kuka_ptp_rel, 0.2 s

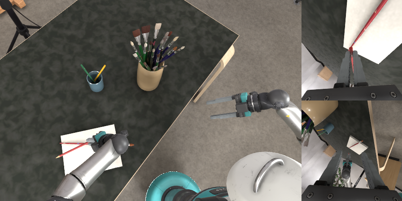R joints 40 56 -33 121 -81 69 112, 368 -69 290, 13 76 -63, -85 -24 -46, 50. L joints 92 81 -123 125 -141 82 -4, 326 423 137, 25 53 -81, -82 -33 -47, 6. Torso joints 254. Camera 134 286 1068, 35 -14 -93, -13 -99 10

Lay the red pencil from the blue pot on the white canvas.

L: PTP_REL {A1 -1.10, A2 1.60, A3 -1.27, A4 0.99, A5 -0.10, A6 -2.45, A7 -12.92}
L: GRIP(0.0)
